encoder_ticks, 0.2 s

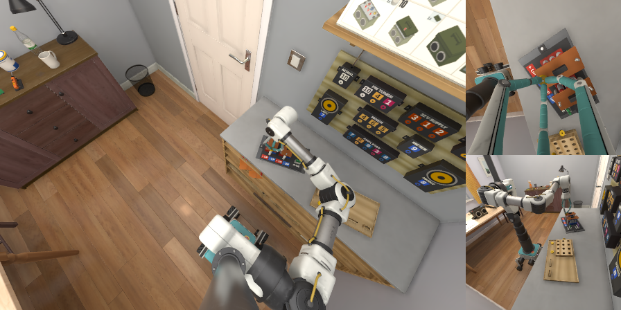R joints 76 2 -78 88 74 -101 126, 545 153 103, 0 0 -100, 73 -68 0, 7, tips 0 -10 200, 9 6 200, -8 6 200. Torso joints 363. Base. Camera 49 34 1045, 31 26 -92, 63 -77 0
2917,2068,1165,3053,2884,899,3484,7,0,-10,200,9,6,200,-8,6,200,363,0,0,2048

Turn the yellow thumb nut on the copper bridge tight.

2887,2059,1192,3048,2851,875,3883,13,0,-13,201,10,8,200,-11,4,200,363,0,0,2048
